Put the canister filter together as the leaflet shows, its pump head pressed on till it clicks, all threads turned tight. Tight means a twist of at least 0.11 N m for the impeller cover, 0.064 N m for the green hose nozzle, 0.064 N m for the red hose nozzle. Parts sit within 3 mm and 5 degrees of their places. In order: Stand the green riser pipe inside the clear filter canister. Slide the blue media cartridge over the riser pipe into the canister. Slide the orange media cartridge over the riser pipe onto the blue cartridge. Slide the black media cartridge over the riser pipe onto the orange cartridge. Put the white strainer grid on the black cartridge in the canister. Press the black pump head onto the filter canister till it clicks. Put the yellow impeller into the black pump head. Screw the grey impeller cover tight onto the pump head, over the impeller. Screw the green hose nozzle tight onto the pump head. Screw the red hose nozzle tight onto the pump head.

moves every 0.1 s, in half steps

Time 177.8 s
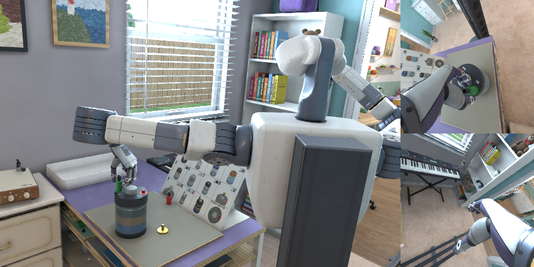C515 R627549587500600500504500600096t515488623i521606624m504606625r487607622l472604602e682547522 L436618524475597508408474529029t516475625i524432625m506431625r490457556l478459551e437547454

Lt499502500r500501505l500501504
Lr500501503l501501506
Lr500502503
L499498498r500502503l501501504
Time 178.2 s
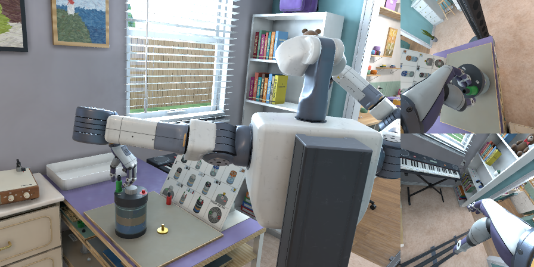C515 R627549587500600500504500600096t515488623i521606624m504606625r487607622l472604602e682547522 L436618524475597508408474529033t515478625i524429625m506429625r490460562l479461557e437547454

Lr500501503l500500502
hold
Lr500499502
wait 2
L500498500500480500500
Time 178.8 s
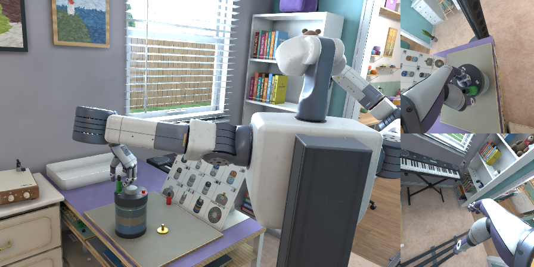C515 R627549587500600500504500600096t515488623i521606624m504606625r487607622l472604602e682547522 L436618524475597508408474529033t515478625i524429625m506429625r490460566l478461559e437547454

L501496502500448500500
L501494502500418500500
L500496504500398500500
L498498504502386499500
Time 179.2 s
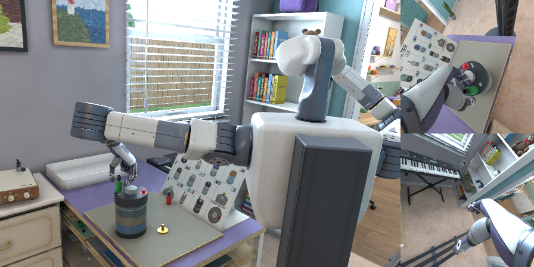C515 R627549587500600500504500600096t515488623i521606624m504606625r487607622l472604602e682547522 L436617524474596494405474481033t515478625i524429625m506429625r490460566l478461559e437543449

L498500504502382499500
L497500502500380500500
L498500504500382500500
L495500503502388499500
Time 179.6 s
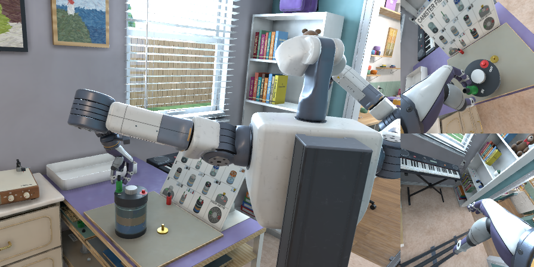C515 R627549587500600500504500600096t515488623i521606624m504606625r487607622l472604602e682547522 L436617524486596477449473418033t515478625i524429625m506429625r490460566l478461559e440535442

L495500503503394501500
L497498502500400500500e517448501
L497500499500404500500
L497500499502406499500
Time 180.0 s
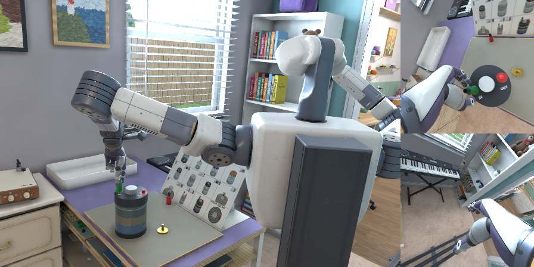C515 R627549587500600500504500600096t515488623i521606624m504606625r487607622l472604602e682547522 L436617524504596474515474405033t515478625i524429625m506429625r490460566l478461559e444524442

L497500499502408499500
L497500499500406500500e506476522
L496500498500402500500
L496500498500394500500
